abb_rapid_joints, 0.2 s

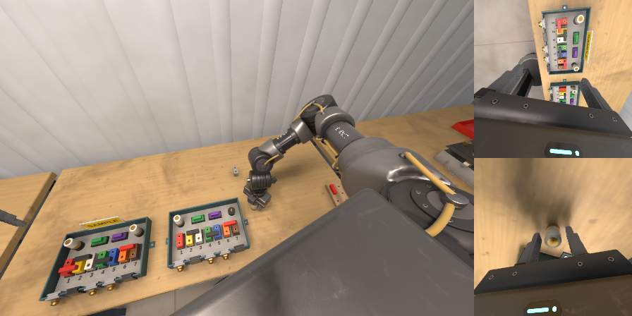R joints 76 37 -125 111 -52 -24 -132, 384 -276 34, 0 0 -100, -94 -34 0, 48. L joints 132 52 -128 124 -74 19 -147, 430 370 373, 0 0 -100, 84 -54 0, 110. Torso joints 913. Base. Head -28 49. Camera 119 -37 756, 58 -31 -75, -48 -88 0
T_ROB_R: MoveAbsJ [76.4,37.3,-124.7,110.5,-51.7,-24.4,-131.6], vmax, fine, tool0;
T_ROB_R: g_MoveTo 47.7;
T_ROB_L: MoveAbsJ [132.2,52.0,-127.7,123.6,-74.2,19.0,-146.9], vmax, fine, tool0;
T_ROB_L: g_MoveTo 110.0;
Set_torso [913.2];
Set_base [0.0,0.0,0.0];
Set_head [-28.5,48.8];

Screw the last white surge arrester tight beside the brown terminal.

T_ROB_R: MoveAbsJ [76.4,37.3,-124.7,110.4,-51.7,-24.3,-131.7], vmax, fine, tool0;
T_ROB_R: g_MoveTo 7.7;
T_ROB_L: MoveAbsJ [132.2,51.9,-127.7,123.5,-74.2,19.0,-146.9], vmax, fine, tool0;
